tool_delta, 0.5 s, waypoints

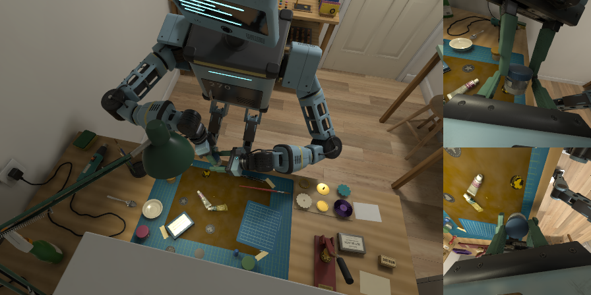R -8 859 535, 40 91 -10, -8 15 99, 45. L 2 890 534, -87 42 25, 27 0 96, 66. Base. Camera 1760, 3 83 56, 100 -3 0

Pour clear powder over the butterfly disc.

R500500500500500500490 L500500500500500500453 B499500500
